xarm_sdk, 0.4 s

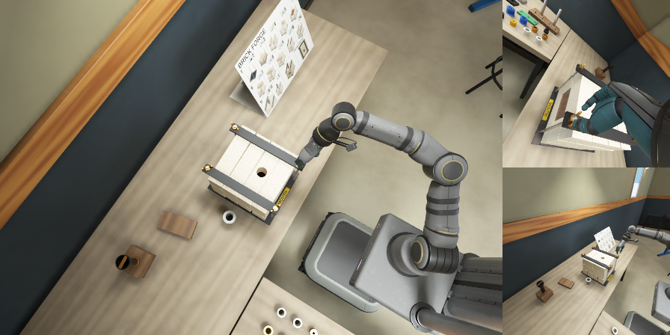R 522 -61 263, 0 0 -100, 39 92 0, 11, tips 13 22 105, 13 56 105, 5 36 63. Base. Camera 522 282 1243, 14 -23 -96, -86 -51 0
arm.set_servo_cartesian([521.9, -60.7, 262.9, 179.9, 0.0, 157.2])
arm.set_gripper_position(119)
arm.move_thumb(12.6, 22.4, 104.7)
arm.move_index(13.1, 56.3, 105.0)
arm.move_middle(5.5, 36.3, 62.7)
base.move(0.0, 0.0, 0.0)

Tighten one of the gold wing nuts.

arm.set_servo_cartesian([527.3, -58.1, 261.2, 179.9, 0.0, 177.7])
arm.set_gripper_position(115)
arm.move_thumb(12.6, 23.0, 104.2)
arm.move_index(12.6, 56.4, 105.0)
arm.move_middle(4.7, 36.4, 62.1)
base.move(-0.1, 0.0, 0.0)
